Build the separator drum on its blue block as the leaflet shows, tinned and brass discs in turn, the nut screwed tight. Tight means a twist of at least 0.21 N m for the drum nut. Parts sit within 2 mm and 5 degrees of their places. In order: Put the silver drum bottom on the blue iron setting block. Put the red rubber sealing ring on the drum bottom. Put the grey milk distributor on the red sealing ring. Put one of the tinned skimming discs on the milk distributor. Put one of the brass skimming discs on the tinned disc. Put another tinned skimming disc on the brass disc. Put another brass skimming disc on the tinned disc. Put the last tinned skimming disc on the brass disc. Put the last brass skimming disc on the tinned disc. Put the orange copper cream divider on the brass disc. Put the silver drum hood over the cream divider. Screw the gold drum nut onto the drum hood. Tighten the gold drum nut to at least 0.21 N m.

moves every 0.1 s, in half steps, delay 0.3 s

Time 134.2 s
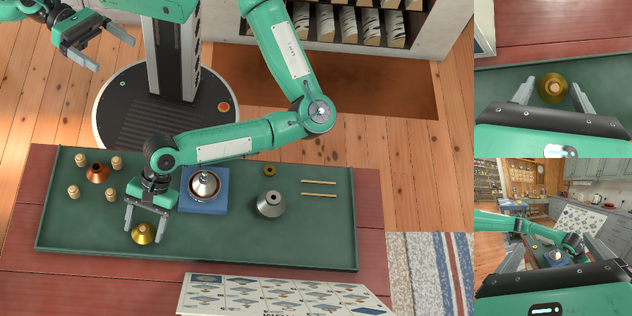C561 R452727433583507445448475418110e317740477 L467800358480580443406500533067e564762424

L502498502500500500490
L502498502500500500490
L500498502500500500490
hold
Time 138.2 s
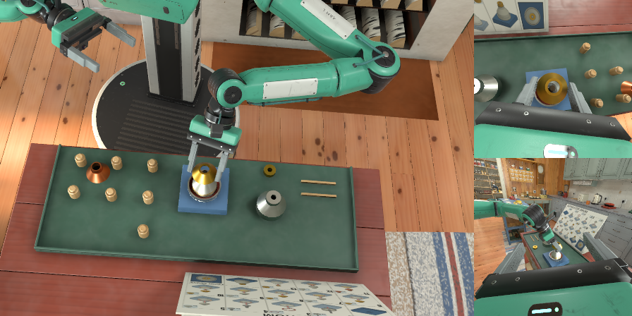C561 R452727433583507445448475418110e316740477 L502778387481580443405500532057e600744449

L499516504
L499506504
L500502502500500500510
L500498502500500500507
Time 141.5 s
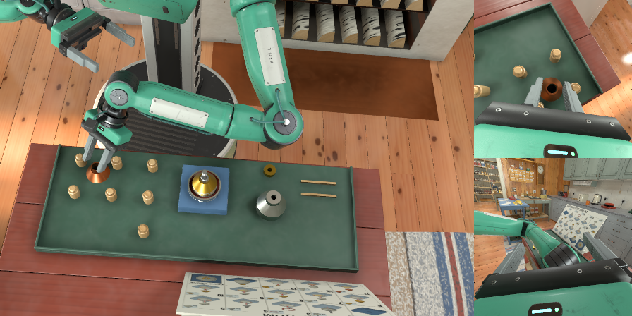C561 R452727433583507445448475418110e317740477 L434791399464581454422500562038e545764417

hold
L502498500
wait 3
L502506502
L501516504
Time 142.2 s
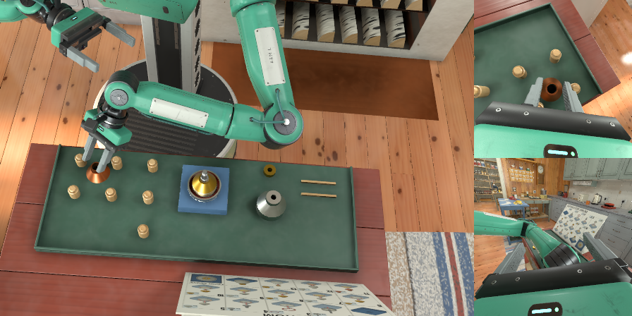C561 R452727433583507445448475418110e316740477 L434791398464581454422500562038e545764417

L501522504
L502522502
L502516502
L502510502
hold
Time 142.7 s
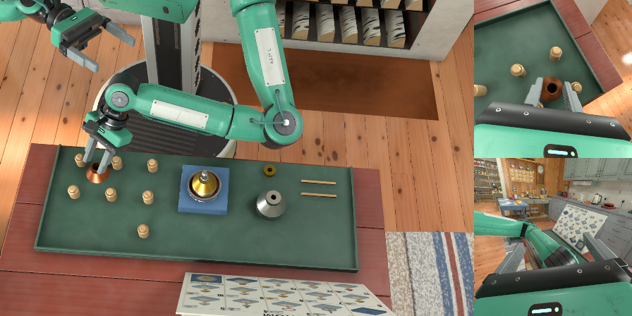C561 R452727433583507445448475418110e316740477 L434794399464581454422500562038e545765418

hold
L500498502500500500462
hold
hold
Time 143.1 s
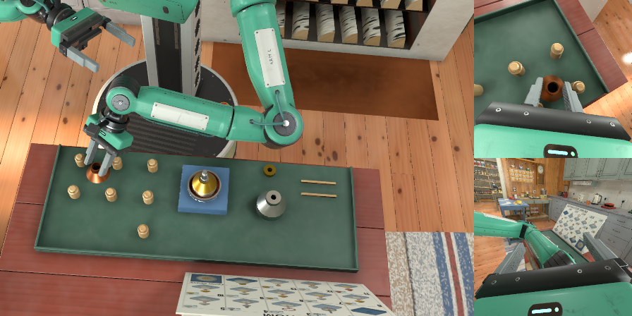C561 R452727433583507445448475418110e317740477 L434796399464581454422500562038e546766419

L502498500
hold
hold
hold
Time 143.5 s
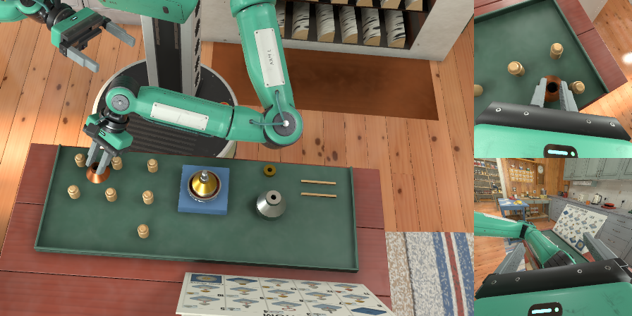C561 R452727433583507445448475418110e317740477 L434796399464581454422500562024e545766418

L502490498500502500500
L506480493500504500500
L514464483500508500500
L529452471500512500500
L552442466500510500500
L570438468
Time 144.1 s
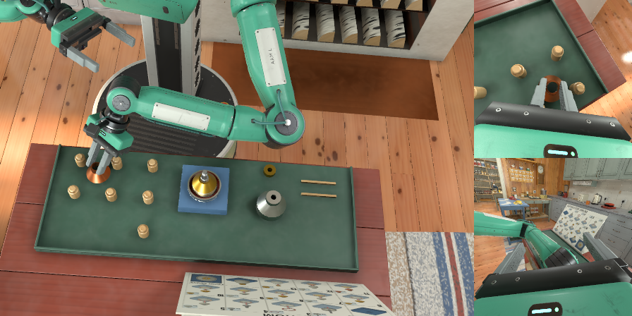C561 R452727433583507445448475418110e317740477 L435794398463582455423500564024e546765418

L586438474500494500500e575454514
L593442477500482500500
L600448485500476500500
L601452489500476500500
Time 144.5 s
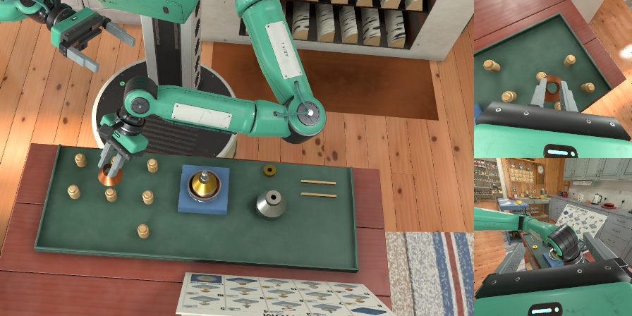C561 R452727433583507445448475418110e316740477 L446782391461582457426500568024e557758419

L604456494500476500500
L605460496500476500500
L609466499500474498500
L608470501500474498500e574468555
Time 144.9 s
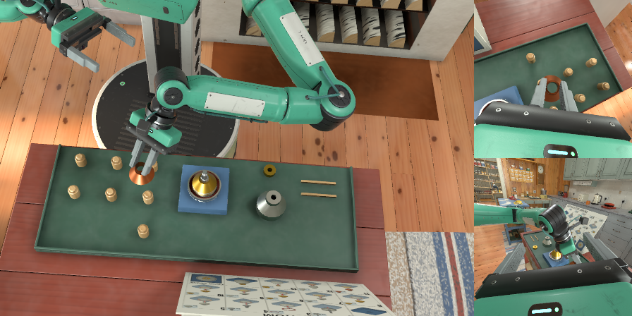C561 R452727433583507445448475418110e316740477 L467772387468581452417500555024e572750424

L603478504500476500500e571466560
L595488506500480500500
L568502507500486500500
L538510504
